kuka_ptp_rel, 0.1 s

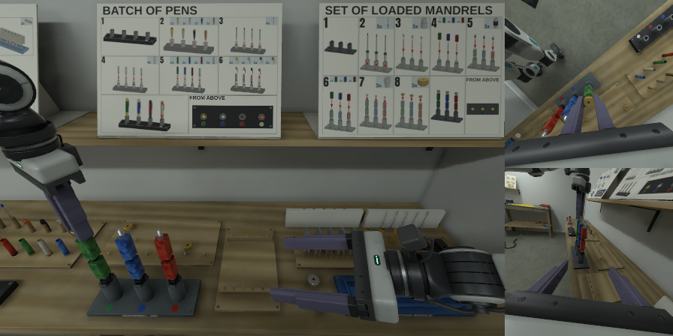R joints 114 52 -143 121 -131 -19 30, 422 -35 1000, 23 91 -34, 97 -25 0, 100. L joints 116 65 -102 102 103 -99 -170, 436 353 1052, 0 0 -100, 45 89 0, 25. Torso joints 374. Base. Head 4 31. Camera 160 6 1367, 85 6 -52, 7 -100 0

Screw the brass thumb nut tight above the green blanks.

L: GRIP(35.3)
